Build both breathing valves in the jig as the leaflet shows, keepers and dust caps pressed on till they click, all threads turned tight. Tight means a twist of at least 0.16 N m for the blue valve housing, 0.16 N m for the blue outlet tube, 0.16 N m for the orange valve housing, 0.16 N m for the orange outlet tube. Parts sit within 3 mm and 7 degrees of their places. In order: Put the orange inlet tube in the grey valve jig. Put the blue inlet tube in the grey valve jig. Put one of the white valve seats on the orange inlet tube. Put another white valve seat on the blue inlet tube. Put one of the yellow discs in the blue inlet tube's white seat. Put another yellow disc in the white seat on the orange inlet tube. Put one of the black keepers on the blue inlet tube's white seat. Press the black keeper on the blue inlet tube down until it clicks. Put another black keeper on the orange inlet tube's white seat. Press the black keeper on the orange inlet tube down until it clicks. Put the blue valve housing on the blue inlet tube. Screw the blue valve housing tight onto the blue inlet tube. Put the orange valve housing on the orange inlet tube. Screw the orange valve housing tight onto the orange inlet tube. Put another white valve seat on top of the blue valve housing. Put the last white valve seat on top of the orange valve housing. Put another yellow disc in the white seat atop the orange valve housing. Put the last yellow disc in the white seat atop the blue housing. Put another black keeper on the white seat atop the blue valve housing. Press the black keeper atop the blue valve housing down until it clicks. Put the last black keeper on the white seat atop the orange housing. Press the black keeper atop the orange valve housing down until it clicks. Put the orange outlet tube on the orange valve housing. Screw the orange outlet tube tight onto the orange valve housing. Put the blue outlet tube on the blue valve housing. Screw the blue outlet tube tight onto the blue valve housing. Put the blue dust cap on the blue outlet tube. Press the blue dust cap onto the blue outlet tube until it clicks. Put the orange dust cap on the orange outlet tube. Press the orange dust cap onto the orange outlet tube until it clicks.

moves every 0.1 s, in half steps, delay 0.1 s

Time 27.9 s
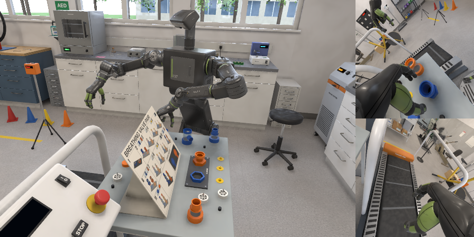C525 R384630565502600498437500423063t515507624i524586626m506586625r490541566l478539559e398601660 L482650547500600499598500481070t515495624i524411625m506411625r490460566l478461559e564577499

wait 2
L499510508
L495522517t500496500i500503500m500504500
L495530517t500495500i500505500m500505500
L499532511t500495500m501505500
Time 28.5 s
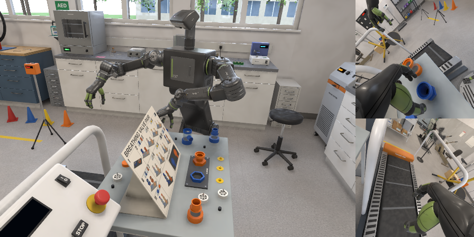C525 R384630565502600498437500423063t515507624i524586626m506586625r490541566l478539559e398601660 L481654550500600500598500481064t515493624i524413625m506414625r490460566l478461559e562582499

L501532507t500495500i500505500m501505500
L503528503t500498500i500501500m500501500
L503516500t500493500i500504500m500503500r500500499l501500499
L503504500t500499500i500501500m500501500r500500501l501500500
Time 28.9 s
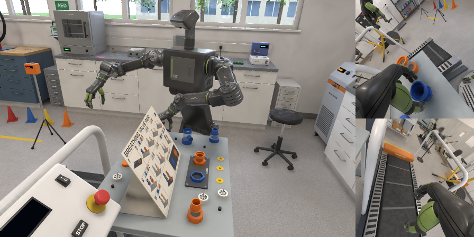C525 R384630565502600498437500423063t515507624i524586626m506586625r490541566l478539559e398601660 L480660550500600500598500481056t515488624i524417625m506417625r490460565l478461559e561587500

Lt500493500i500505500m500505500r500500499l500500499
Lt500498500r500500501l500500501
Lt500496500i500505500m500505500
Lt500496500i500505500m500505500
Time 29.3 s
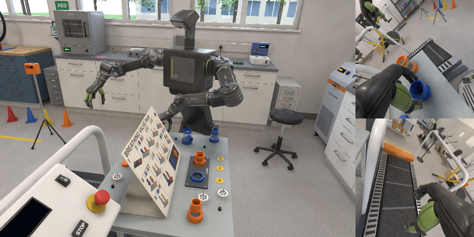C525 R384630565502600498437500423063t515507624i524586626m506586625r490541566l478539559e398601660 L480660550500600500598500481046t515484624i524422626m506423625r490460566l479461560e561587500

Lt500501500i500505500m500505500
Lt500498500i500501500m500501500
Lt500490499i499503500m500503499r500500498l500499498
Lt501482497i499505499m500505498r500500497l501500497
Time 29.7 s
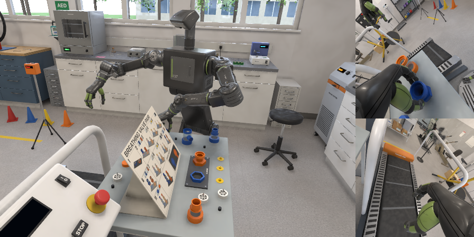C525 R384630565502600498437500423063t515507624i524586626m506586625r490541566l478539559e398601660 L480660550500600500598500481044t515483625i524424626m506424626r490460565l479461559e561587500

Lt501481497i499508499m500507498l501500497
Lt502482496i499510498m500510497r500500497l501500497
Li499511498r500500497
Lr500500497l500500498
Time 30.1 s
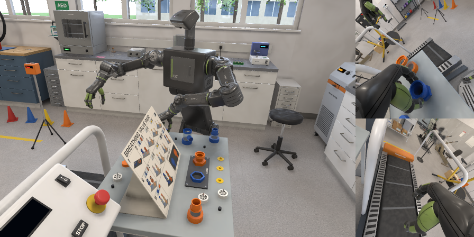C525 R384630565502600498437500423063t515507624i524586626m506586625r490541566l478539559e398601660 L480660550500600500598500481043t515482624i524424625m506425625r490460561l479461555e561587500

Lr500500497l500500498
hold
Lt501482497r500499497l500499498
L501482502
L501460502
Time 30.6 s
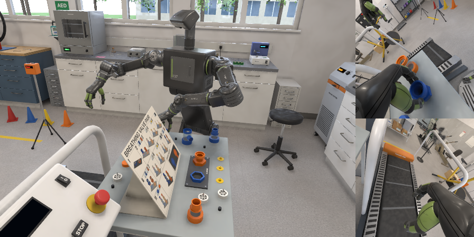C525 R384630565502600498437500423063t515507624i524586626m506586625r490541566l478539559e398601660 L480659550500600500598500481043t515482624i524424625m506425625r491460558l479460553e561586500

L502436499r499499499l500499499e498446494
L502420499e502432493
Re499500498 L503410500502500499500e504426499
L501410502m500508498r500499499l500499499e504426502
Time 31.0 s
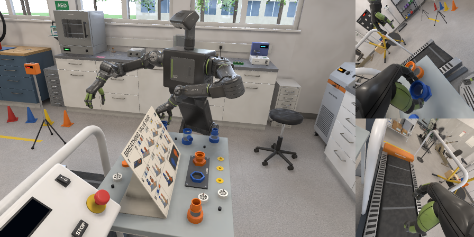C525 R384630565502600498437500423063t515507624i524586626m506586625r490541566l478539559e397601660 L480643550500600500598500481043t515482624i524424625m506425625r490459557l478459552e562573499

L501424502e505436503
L503442500e507454505
L503466500e507474502
L503488500501500502500e506490501
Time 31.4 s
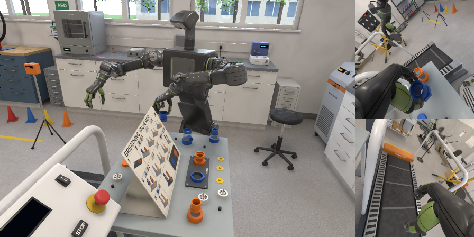C525 R384630565502600498437499423063t515507624i524586626m506586625r490541566l478539559e397601659 L480630550500600500598500481043t515482624i524424625m506425625r490458556l478458551e563563500

hold
L503498500
hold
B504495502
B511486505
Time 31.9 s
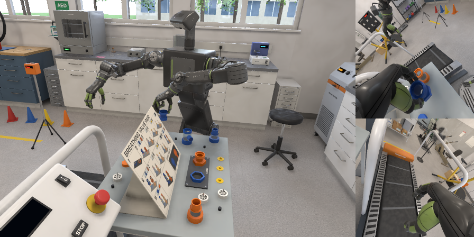C525 R384630565502600498437500423063t515507624i524586626m506586625r490541566l478539559e396601659 L480630550500600501598500481043t515482624i524424625m506425625r490458556l478458551e563562500

B516480507
B514483505
hold
hold
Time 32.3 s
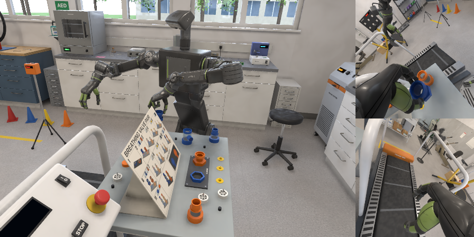C525 R374631562503600498438500422063t515507624i524586626m506586625r490541566l478539559e387601656 L471630548500600501598500482043t515482624i524424625m506425625r490458556l478458551e556562499

hold
hold
hold
hold
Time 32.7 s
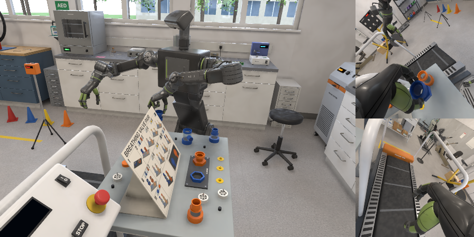C525 R378629562501600498438499422063t515507624i524586626m506586625r490541566l478539559e388601656 L475630549499600500598501482043t515482624i524424625m506425625r490458556l478458551e557562500

hold
hold
hold
hold
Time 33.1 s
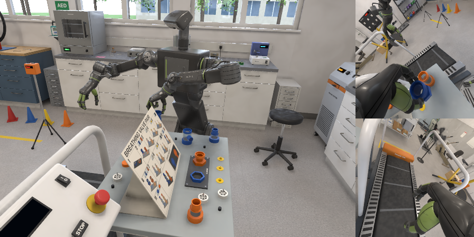C525 R376630562502600498438500422063t515507624i524586626m506586625r490541566l478539559e388601656 L472630548500600501598500482043t515482624i524424625m506425625r490458556l478458551e557562499

L504472502
L503448497
L518442478500498500500
L539450456500496500500
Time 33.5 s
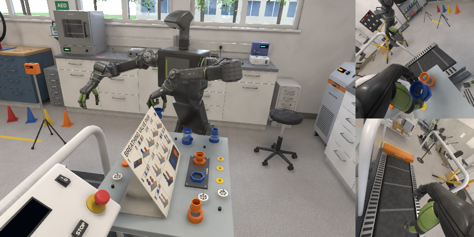C525 R376630562502600498438500422063t515507624i524586626m506586625r490541566l478539559e388601656 L474622546500600500598500483043t515482624i524424625m506425625r490458556l478458551e561557501

L558472435500496500500
L566492423500496500500
L563502415500494500500e598524526
L557504412500494500500e581522529
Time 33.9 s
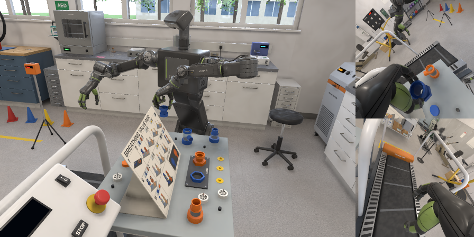C525 R376630562502600498438499422063t515507624i524586626m506586625r490541566l478539559e388601656 L485618533500600500599500486043t515482624i524424625m506425625r490458556l478458551e584559506

L549502408499494498500e568520527
L547500405499494498500e553524524
L545500406500496500500e543520521
L545500406498496501500e534512519
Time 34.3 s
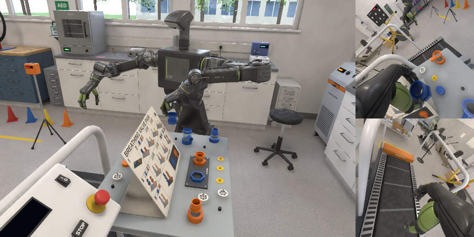C525 R376630562502600498438500422063t515507624i524586626m506586625r490541566l478539559e388601656 L496619512500600500600500491043t515482624i524424625m506425625r490458556l478458551e596564511

L547500405497494500500t502481496r500499499
L547500405499494498500
L545502406499494498500
L544500405499494498500
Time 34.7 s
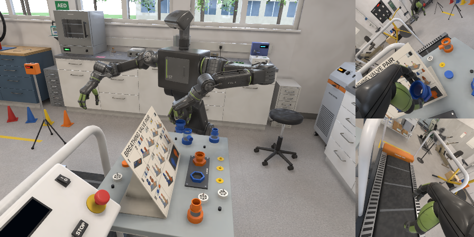C525 R376630562502600498438499422063t515507624i524586626m506586625r490541566l478539559e388601656 L506619491500600500600500495043t515482624i524424625m506425625r490457556l478458551e600567514

L544502405500494500500
L545504406498494501500
L543518411497496500500
L541534415499496498500e477508485
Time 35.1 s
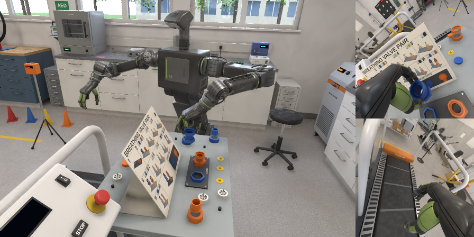C525 R376630562502600498438500422063t515507624i524586626m506586625r490541566l478539559e388601656 L515621470499600500600501499043t515482624i524424625m506425625r490457556l478458551e598569512

L534556428499496498500e473510483
L527574444497496500500
L518590465
L512590483
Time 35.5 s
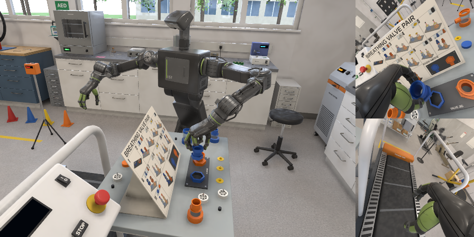C525 R376630562502600498438500422063t515507624i524586626m506586625r490541566l478539559e388601656 L522635455500600500600500502043t515482624i524424625m506425625r490457556l478458551e593574509

L506574495
L503550500
L500524503
L500506503
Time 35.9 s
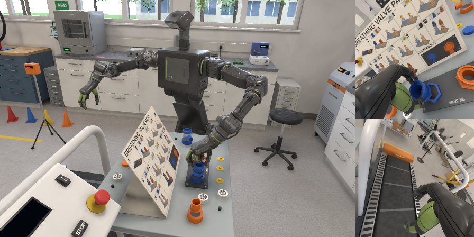C525 R376630562502600498438499422063t515507624i524586626m506586625r490541566l478539559e388601656 L523650453500600500600500502043t515482624i524424625m506425625r490457556l478458551e591579508

hold
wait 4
L498496501
hold
hold
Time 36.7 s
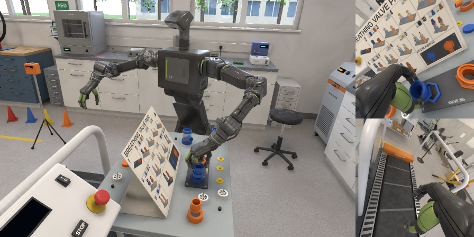C525 R376630562502600498438500422063t515507624i524586626m506586625r490541566l478539559e388601656 L522650453500600499600500502043t515482624i524424625m506425625r490457556l478458551e591579508

hold
L502502512502496499500
L504506520503492497500
L504508517504490499500
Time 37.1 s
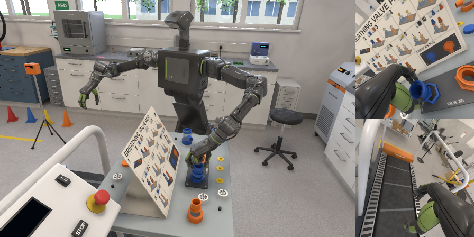C525 R376630562502600498438500422063t515507624i524586626m506586625r490541566l478539559e388601656 L523651455501600501600499505043t515482624i524424625m506425625r490457556l478458551e592579508

L502508512503490500500
L501510507502494499500
L501512504e496500498
L501514502e491498495
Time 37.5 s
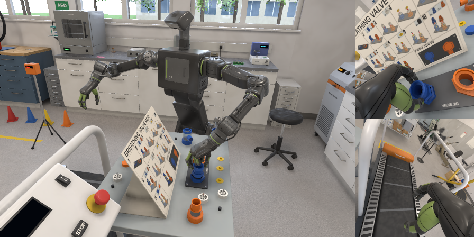C525 R376630562502600498438499422063t515507624i524586626m506586625r490541566l478539559e388601656 L523654457501600502600499510043t515482624i524424625m506425625r490457556l478458551e592579509

L500516500e492504496
L501518502
R501500502 L504522505
L504514502
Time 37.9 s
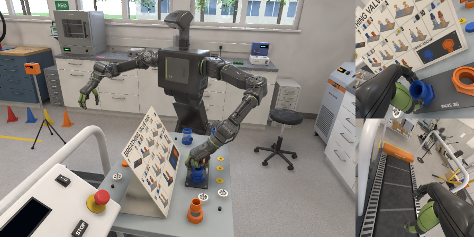C525 R376630562502600498438500422063t515507624i524586626m506586625r490541566l478539559e388601656 L522657457501600502600499510043t515482624i524424625m506425625r490457556l478458551e591581508

hold
hold
hold
Lt501491499i499505500m500504500
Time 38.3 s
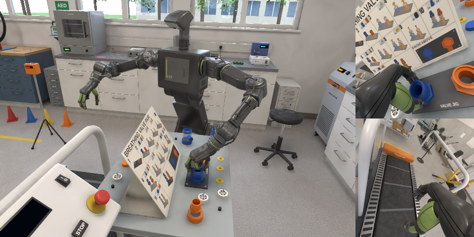C525 R376630562502600498438500422063t515507624i524586626m506586625r490541566l478539559e388601656 L522658456501600502600499510043t515482624i524424625m506425625r490457556l478458551e591581508

Lt500501500i500501500m500501500
Lt500502500i500498500m500498500
Lt500504500i500497500m500497500
Lm500497500
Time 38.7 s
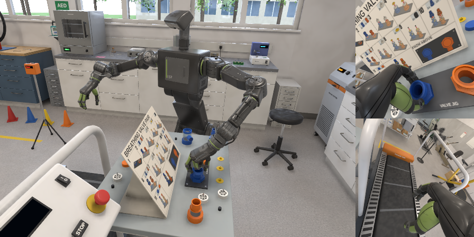C525 R376630562502600498438500422063t515507624i524586626m506586625r490541566l478539559e388601656 L523658456501600502600499510048t515484624i524422626m506422625r490457556l478458551e591581508

hold
hold
Lr500501502l500501501
L500490503t500507500i500493500m500493500r500502506l501502505
L500474503r500501504l500502504
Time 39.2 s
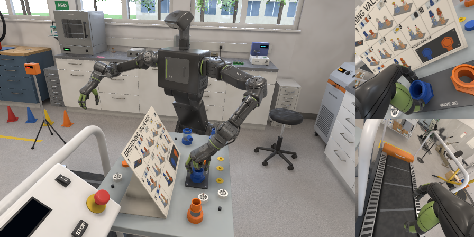C525 R376630562502600498438500422063t515507624i524586626m506586625r490541566l478539559e388601656 L523658456501600502600499510051t515486624i524420626m506420625r490458557l478459551e591581508

L501472502r500502504l501502506
L501484502r500501505
Ll501500504
Lr500499503l500500502
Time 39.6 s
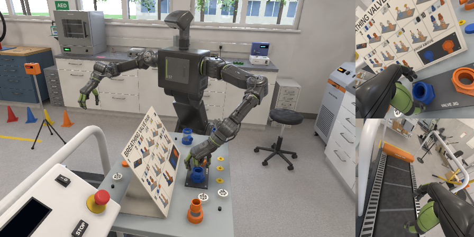C525 R376630562502600498438499422063t515507624i524586626m506586625r490541566l478539559e388601656 L523654457501600502600499510064t515493624i524414626m506414625r490460564l479461558e592579508

Lr500500502
L501484502
L500458503
L498426501
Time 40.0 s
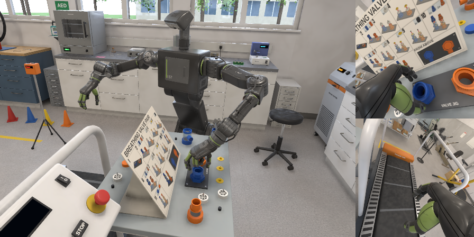C525 R376630562502600498438500422063t515507624i524586626m506586625r490541566l478539559e388601656 L523650456501600502600499510065t515493624i524414626m506414625r490460566l478461559e593578509

Re500502497 L500402503e512462505
L500390503500498500500e512456508
L496388508
L488394520502496499500t500497500m500501500
